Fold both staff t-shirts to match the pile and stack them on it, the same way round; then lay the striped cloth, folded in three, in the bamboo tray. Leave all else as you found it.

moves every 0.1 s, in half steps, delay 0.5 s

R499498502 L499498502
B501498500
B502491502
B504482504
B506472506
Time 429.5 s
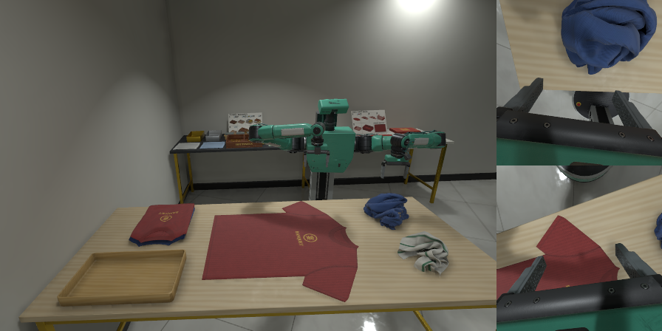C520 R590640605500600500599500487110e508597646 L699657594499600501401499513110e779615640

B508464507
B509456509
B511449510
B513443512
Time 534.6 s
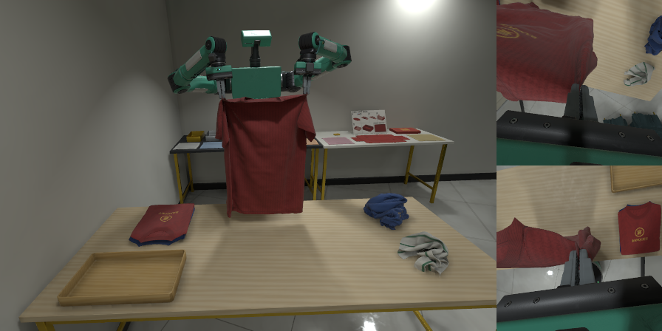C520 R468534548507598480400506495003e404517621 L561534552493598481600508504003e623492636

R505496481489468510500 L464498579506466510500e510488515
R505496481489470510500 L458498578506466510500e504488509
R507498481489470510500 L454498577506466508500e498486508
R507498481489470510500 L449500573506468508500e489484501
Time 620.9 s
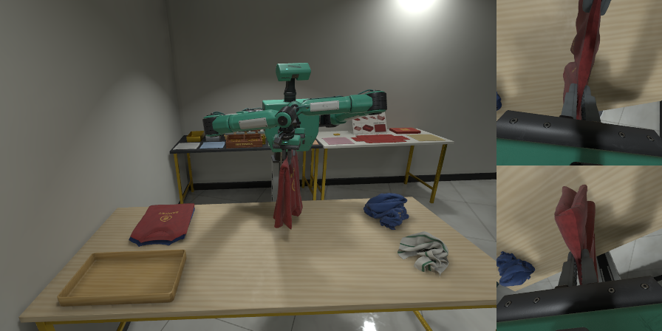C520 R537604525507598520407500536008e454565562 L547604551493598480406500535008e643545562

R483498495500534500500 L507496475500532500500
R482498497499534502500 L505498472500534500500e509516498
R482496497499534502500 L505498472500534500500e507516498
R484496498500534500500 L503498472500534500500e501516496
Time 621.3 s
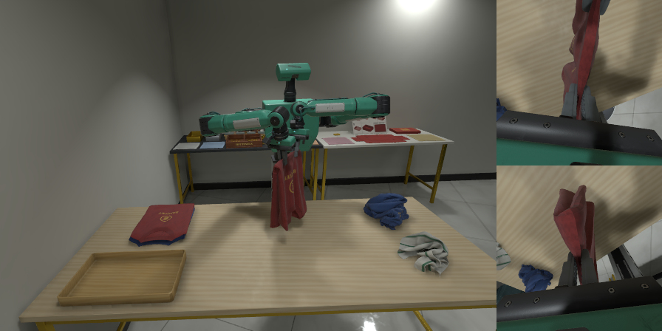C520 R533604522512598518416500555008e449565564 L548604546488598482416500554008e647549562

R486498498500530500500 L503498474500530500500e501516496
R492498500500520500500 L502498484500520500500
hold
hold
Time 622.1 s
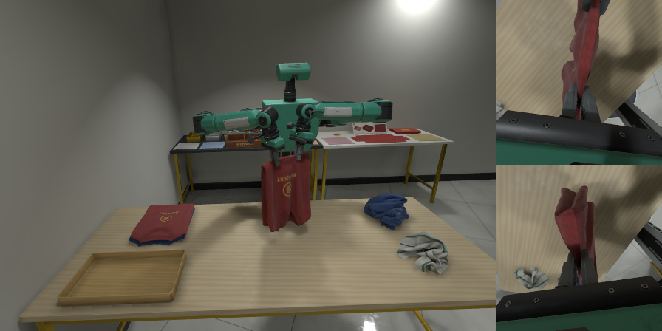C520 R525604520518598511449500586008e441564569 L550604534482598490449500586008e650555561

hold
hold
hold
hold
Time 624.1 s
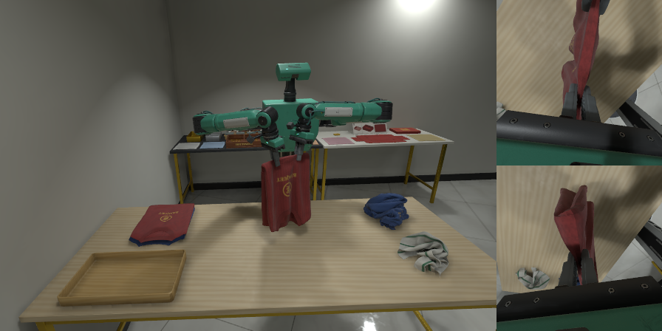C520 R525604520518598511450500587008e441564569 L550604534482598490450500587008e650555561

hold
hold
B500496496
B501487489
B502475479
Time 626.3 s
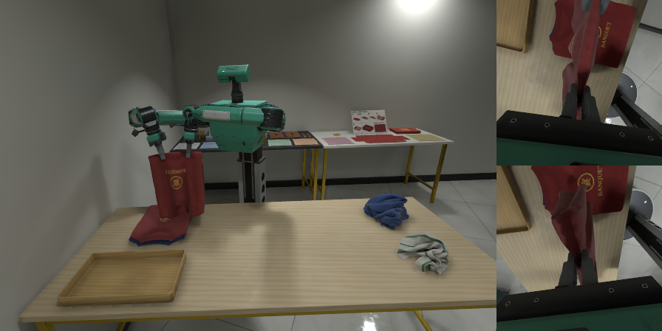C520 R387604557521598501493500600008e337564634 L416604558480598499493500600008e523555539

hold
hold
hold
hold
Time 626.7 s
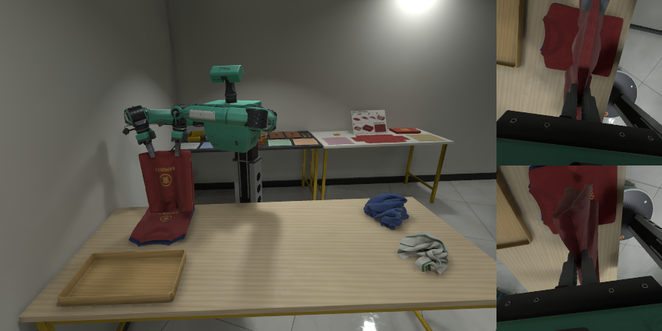C520 R376604563521598501498500600008e326564646 L405604564480598500497500600008e507555540

hold
hold
hold
hold
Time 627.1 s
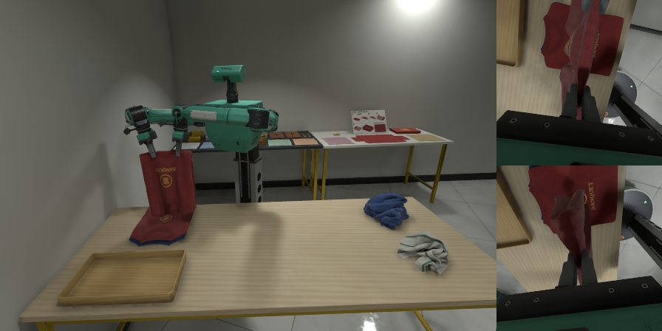C520 R377604563521598501497500600008e326564646 L406604563479598500497500600008e506555540

hold
hold
hold
hold
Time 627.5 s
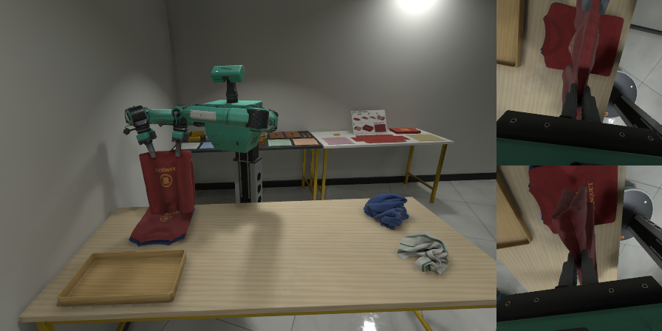C520 R377604563521598501497500600008e326564646 L406604564479598500497500600008e506555540

hold
hold
hold
hold
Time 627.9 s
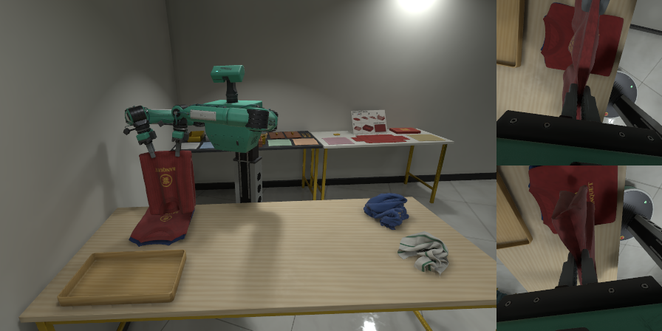C520 R377604563521598501497500600008e326564646 L405604564480598500497500600008e506555540

hold
hold
hold
hold
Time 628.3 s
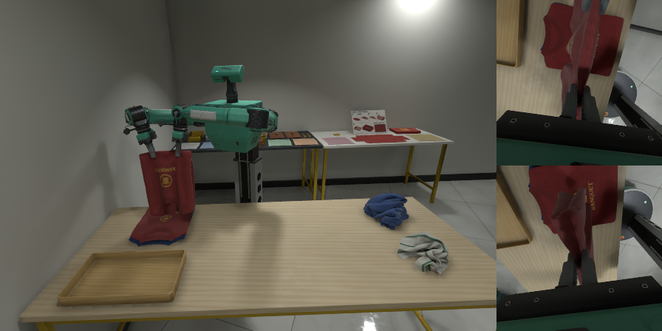C520 R377604563521598501497500600008e326564646 L406604564479598500497500600008e506555540

hold
hold
hold
hold
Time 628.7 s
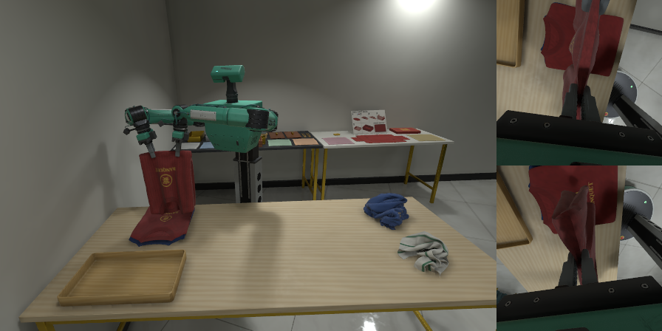C520 R377604563521598501497500600008e326564646 L406604564479598500497500600008e506555540

hold
hold
hold
hold
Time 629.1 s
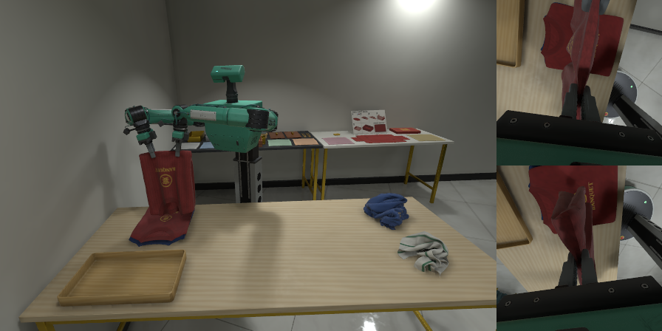C520 R377604563521598501497500600008e326564646 L406604564479598500497500600008e506555540

hold
hold
hold
hold
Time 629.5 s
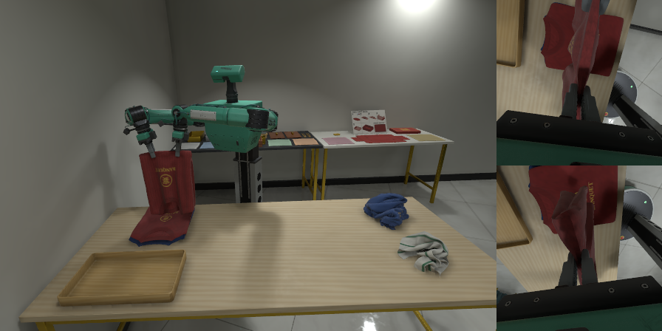C520 R377604563521598501497500600008e326564646 L406604564479598500497500600008e506555540

hold
hold
R495498480496500501500 L495498480496500501500
R489498458492500500500 L489496458492500500500
R484498444490500499500 L486498444490500499500
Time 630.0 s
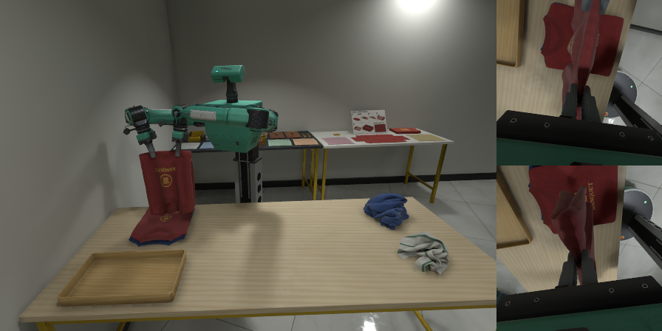C520 R377604563521598501497500600008e326564646 L406604564479598500497500600008e506555540

R484498444490500499500 L486498444490500499500
R485498446489500501500 L485496446489500501500
R485496448487500501500 L485494448487500501500
R485496448487502501500 L485494446487500501500e486494505
R485496446487502501500 L485496446487500501500e482494506
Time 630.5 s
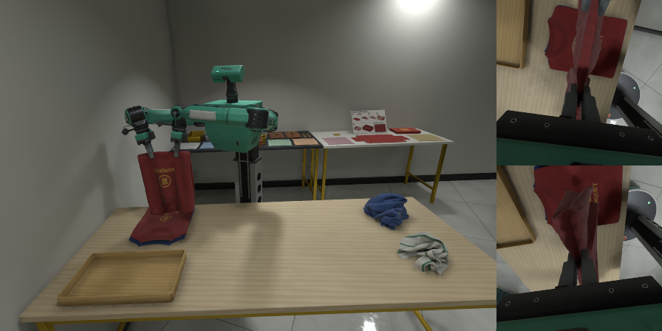C520 R375604559521598498497503600008e327565644 L404604559480598497497502600008e506555540

R485498446489500501500 L485496446489500501500e484498504
R485498446490500499500 L485496448489502501500
R485496446490500499500 L485494446489502501500
R485496446487500501500 L485496448488500499500
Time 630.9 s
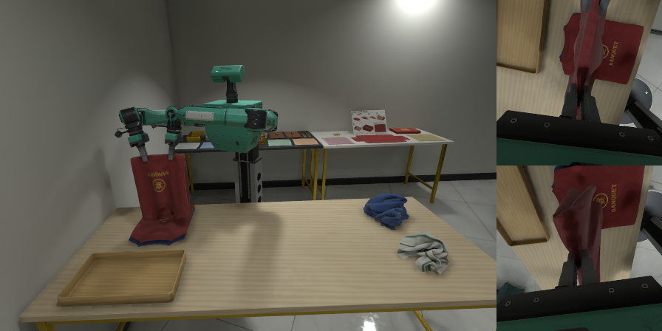C520 R372604548521597492497508600008e330565639 L401604549480597491497509600008e504555541

R485496446487500501500 L485496446488500499500
R487500447487500501500 L487498447487500501500
R494504447485500500500 L494504447485500500500e491502504
R498510446483502502500 L500508446484500500500e493504502
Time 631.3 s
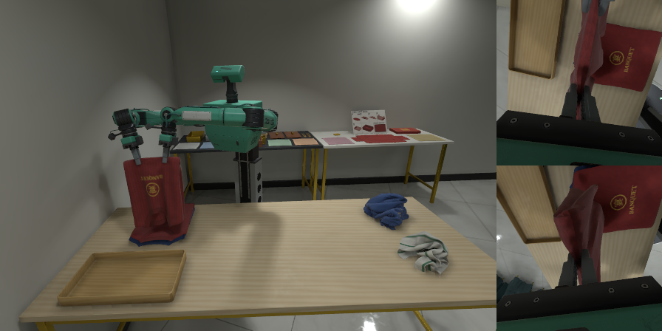C520 R368604537521597485497516599007e334566634 L397604538480597483497516599008e501554542

R502512447483502502500 L502510445483500502500e494506500
R505510450484500500500 L503512449485500502500
R504506468488500499500 L504506468489500501500
hold
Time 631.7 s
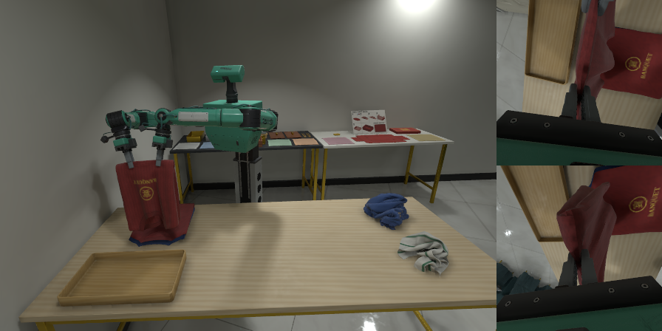C520 R365604525522595478497524597007e338567628 L394604526480595476498524597007e498555543

L501496502498500499500
hold
hold
hold
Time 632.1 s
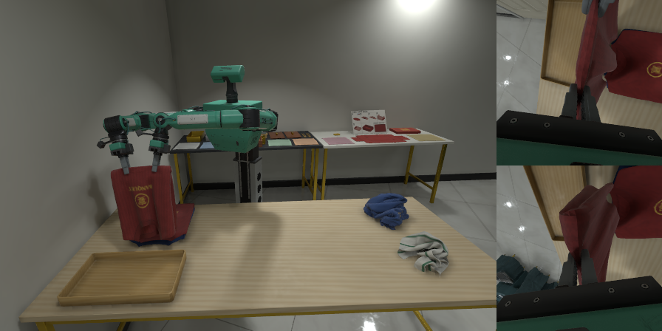C520 R364606513522592468497534594007e342569623 L393606514480592466497534594007e497555543

L504498501
hold
R503506511 L503506511
R502520523 L501522525
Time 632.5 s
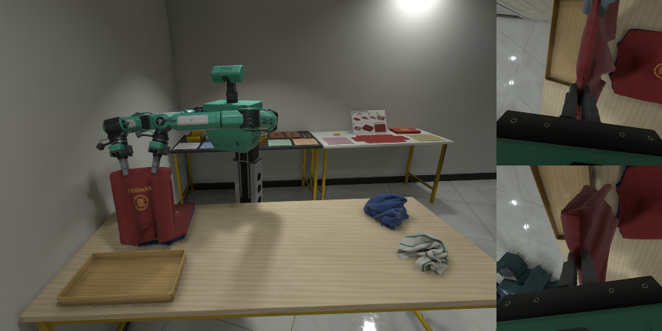C520 R364607510522591464497537593007e343570623 L393607511480591463497537593007e497555543

R499534535 L501534533
R498536539 L500538537
R500536539 L500536537
R502536540 L502538540498500499500
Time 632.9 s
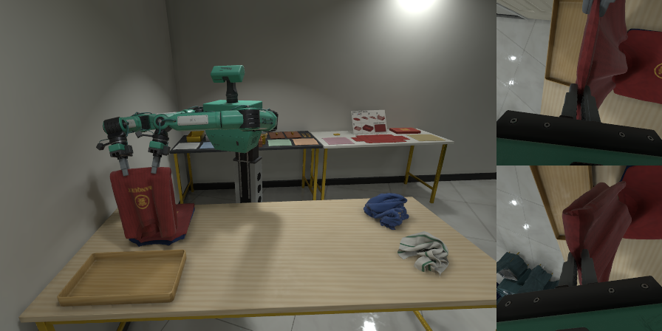C520 R364607510522591464497537593007e343570623 L393607511480591463497537593007e497555543

R502536538 L502536538
R500534539498500501500 L502534540e489510501
R500534539 L502534540498500501500
R502532540 L502534540
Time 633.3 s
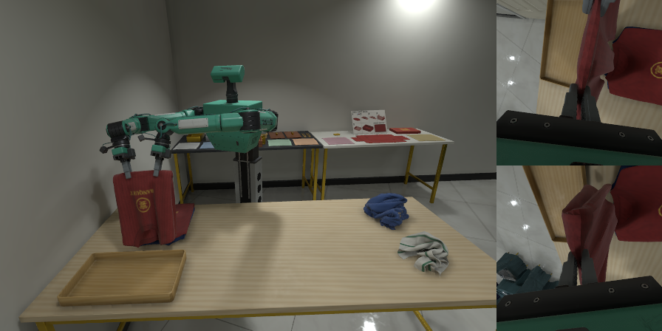C520 R364613516522591464497538593007e338574628 L393613517480591463497537593007e497558542

R502534540498500499500 L502534538498500499500
R500534539 L502534538498500499500
R502534540498500499500 L502534540
R502534540498500499500 L502534540498500499500
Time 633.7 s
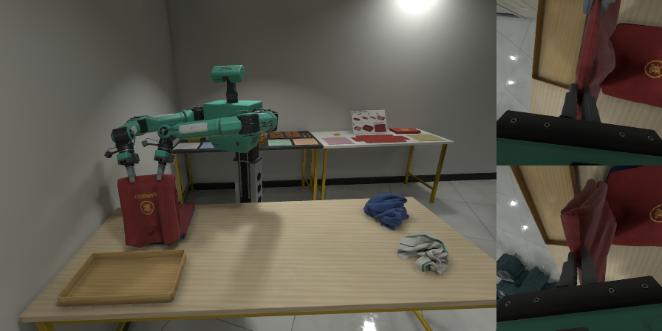C520 R364620523522591464497538593007e332578635 L393620524480590462497538592007e496560542

R502534540 L502534540498500499500
R502534540498500499500 L502536540498500501500
R502534540498500499500 L502534538498500501500e482512506
R500534539 L502534538498500499500
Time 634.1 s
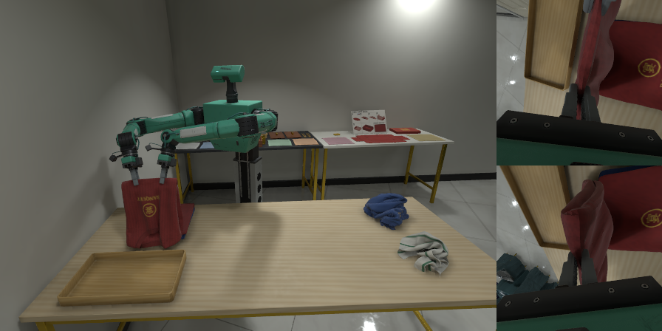C520 R363629532521590462497540592007e327581643 L393629533480590461497540592007e494563542

R502534540498500501500e490514530 L502532540498500499500
R502532538e490510530 L502534538498500499500
R502534540498500499500e489510532 L502534538496500501500
R502536540498500499500 L504536540
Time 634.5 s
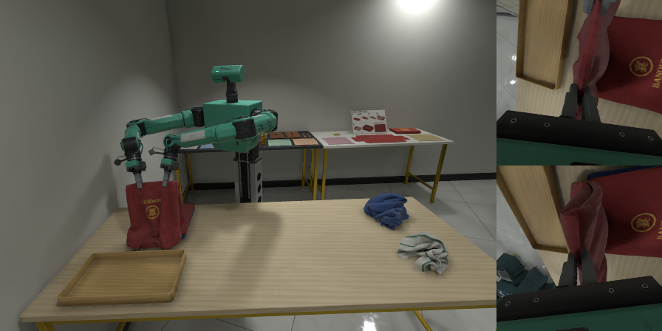C520 R363635539522590461497540591007e324585650 L392635540481589460497540591007e492567542

R500534539 L502534540
R500534539498498499500 L502534538498500499500
R502534540496500499500 L502534538
R502534540 L502534538498500499500
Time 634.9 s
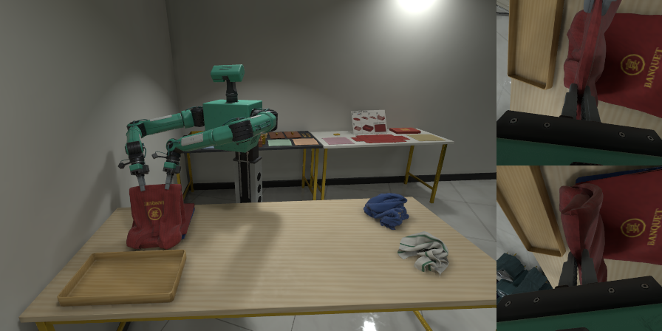C520 R363643547521589459497542591007e321587658 L392643548481589459497542591007e488569544

R502534540498500501500 L502534540498500501500
R500532537 L502534540496500501500
R502534540498500499500 L502534538
R502534540498500499500 L502534538
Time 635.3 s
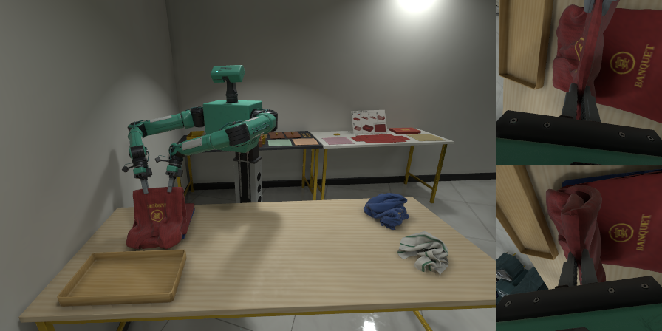C520 R363650555522588458498543590007e319590665 L392650556480588457497543590007e484573545

R500534539 L502532538498500499500e475520516
R500532537498500501500 L502534540e473518517
R502534540496500501500 L500534537496500501500
R502534540 L502536538
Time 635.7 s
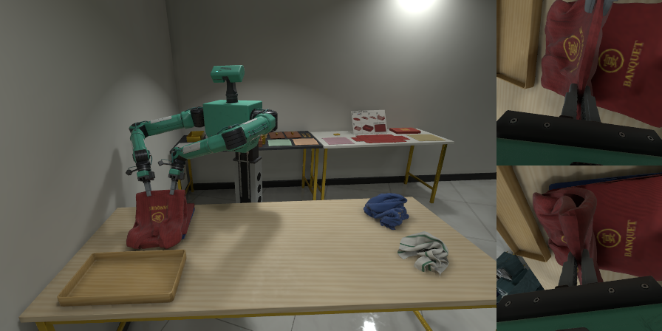C520 R362659564522587457497545589007e317593673 L391659565480587455497545589007e479578548

R502532540498500499500 L502532540
R500534539498500499500 L502534540498500499500
R502536540 L502534538
R502534540498500501500e500502525 L502534538498502501500
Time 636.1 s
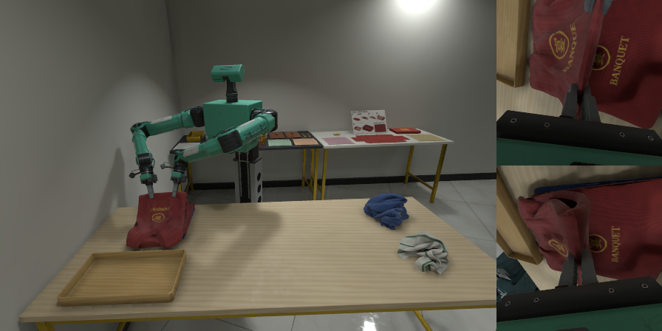C520 R362666572522587456497546589007e317595680 L391666573481587454497546589007e474583551

R502532540 L502534538498500501500
R500532539498500501500 L502534540496500499500
R502534540498500499500 L502532540
R499534541498500499500 L500532539
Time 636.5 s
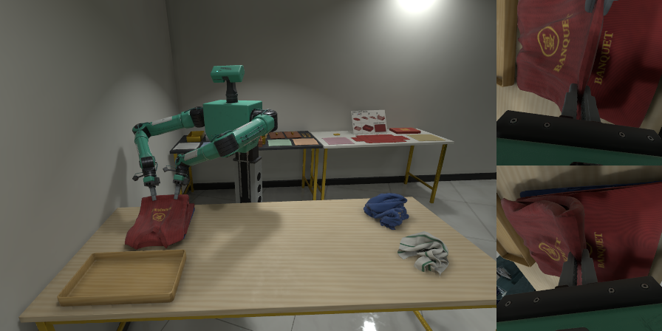C520 R362674580522586454498548588007e316597687 L391674581481586453497548588007e469589555

R501530542 L501532542
R501528544 L500530546499500502500e489548526
R501522535 L501520535e499548518
R503512519 L503510519
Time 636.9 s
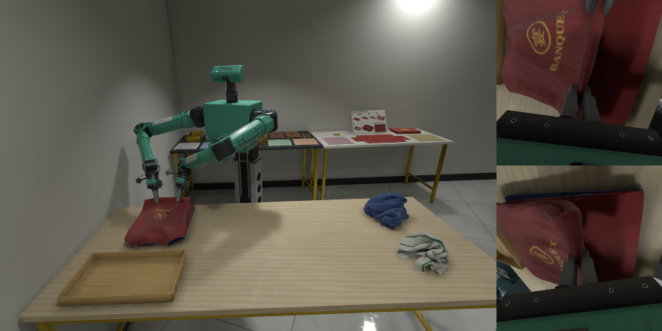C520 R362680587522585453497549587007e316598693 L391680588481585451497549587007e464595559

hold
hold
hold
hold
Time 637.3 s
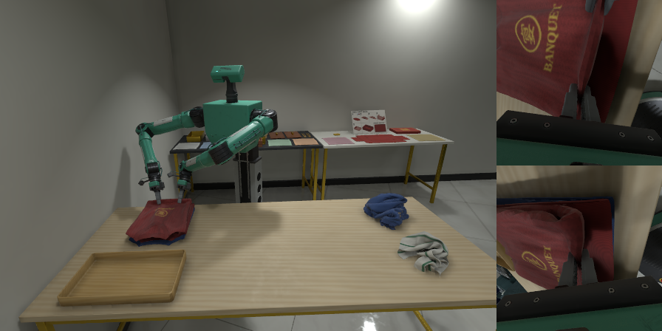C520 R361688596522585452497550587008e317599699 L390688597481585451497550587007e461602564

hold
hold
hold
hold
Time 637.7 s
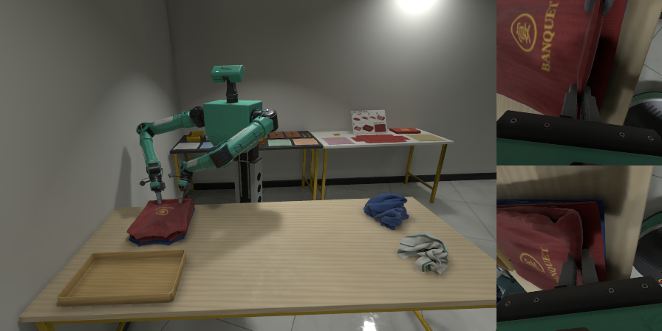C520 R361689598522584451497551586009e317599701 L390689599481585450497550586008e461606566

hold
R503496505502500501524 L503494503500500500525
R503492505 L503488503
R503492503
R503494505 L501492502
R503486513 L502488515
R501478527 L502478530
R502466538504500501500 L502468538504500499500
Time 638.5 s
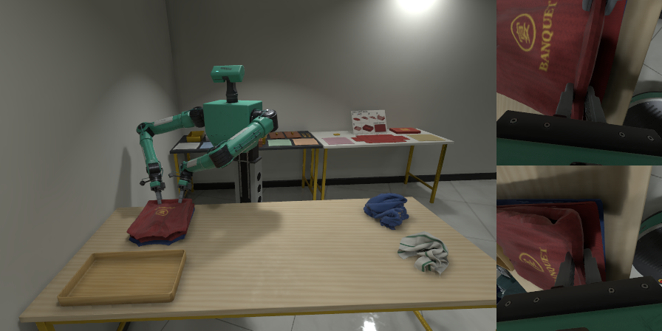C520 R361689599522584451498551586025e317599701 L390689600481584450497551586029e461606566

R502456540508500500500 L502458538510500501500
R501440525516500500500 L505442528518500501500
R501432513523500500500 L506432516522500502500e520472472
R501450504518500501500 L505452503516500500500
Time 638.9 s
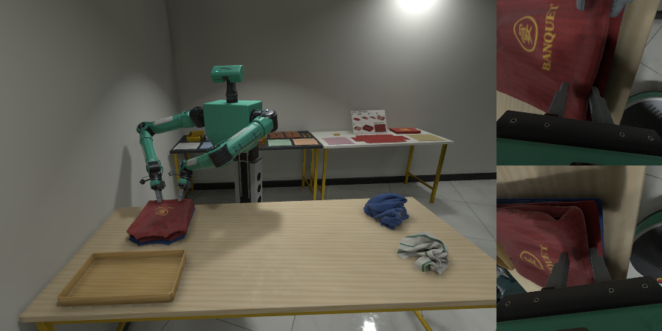C520 R361687601522585452497550586033e317598703 L390687602481585450497550586033e460605566

hold
L501498502
hold
hold
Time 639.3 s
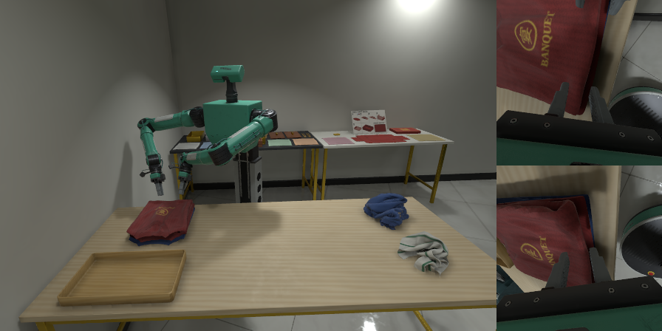C520 R361679607522587457497545589033e317593709 L390679608481588456497544590033e460603565

hold
R504498499 L504500499
R504498499
L504500501
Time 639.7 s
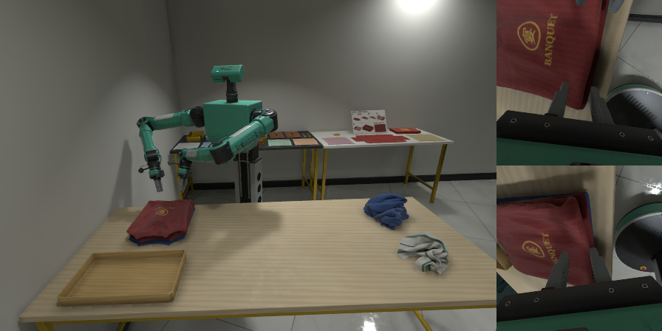C520 R360673608521591464497537593033e316591708 L390673608481591463497537593033e462600562

hold
hold
hold
R499468487510500501500 L513468489511500499500
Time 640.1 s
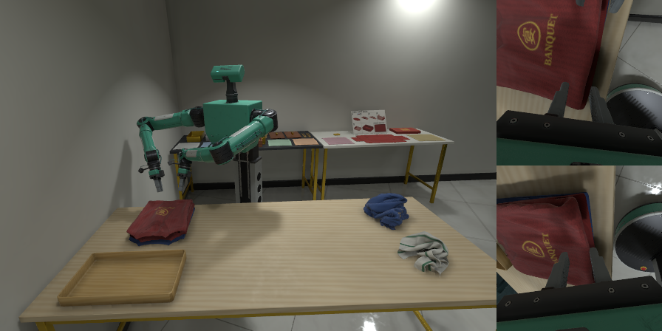C520 R360673607521591464497537593033e316591708 L390673608480591463497537593033e462600562

R496438476520500503500e491484456 L525436478519500497500
R497422466524500504500 L532420467525498499500
R499424465524500504500 L534422466526498497500
R502426463521500506500 L535426464522498494500
R503430459517500507500 L537432462517498492500e554466463
R509434453513500506500 L543436456513498491500
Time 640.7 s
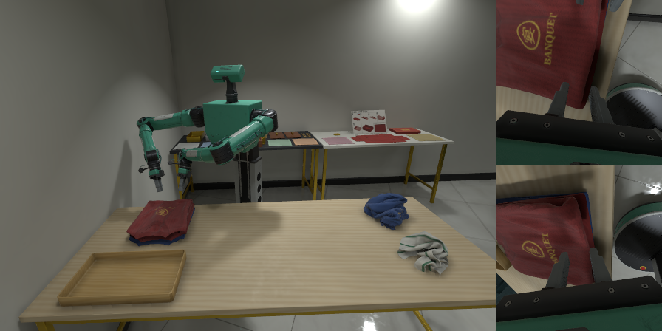C520 R360671607521592466497535594033e316590707 L391671608481592465497535594033e464599561

R512436447511500505500 L547438448511498490500
R515438444511500505500 L548442445511498490500
R515440444511500505500e510472418 L549444447511500490500
R515442444511502507500e514474417 L547442448511500490500
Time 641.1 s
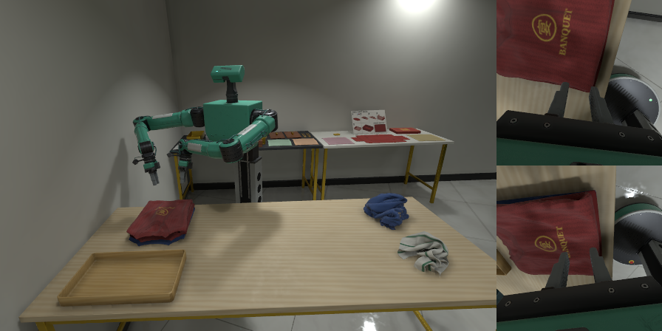C520 R359656599518597482497519598033e315587694 L398655600484597481497518598033e476594551

R515440444511502507500e518472416 L547442448509498488500
R517440445511500507500 L547442448509498488500
R516444448509500505500 L544446452509498490500
R511464468505500503500 L529464468506500493500
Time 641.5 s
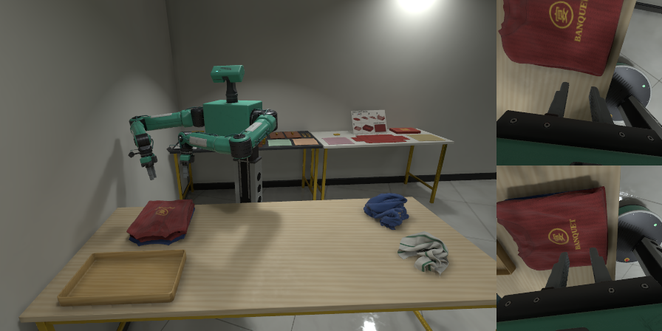C520 R361643589514598490496510599033e315583679 L406643590490599490497510599033e489587544

R505486489 L513484489
L503498503500500500500
hold
hold
